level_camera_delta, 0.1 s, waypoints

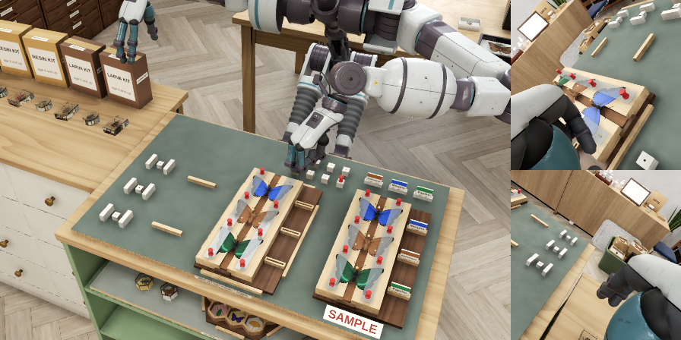R -329 755 1366, 0 100 0, -38 0 -93, 119, tips 21 -14 152, 30 130 154, 6 130 155. L 133 918 1022, 7 99 -8, 76 0 65, 7, tips 24 -39 133, 26 -79 136, 9 -54 93. Base. Camera 988, 0 67 74, 100 0 0

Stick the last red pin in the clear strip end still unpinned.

R500500500500500500500t500500500i500500500 L570509491497504501501t500499499i500500500m500500499 B500500500
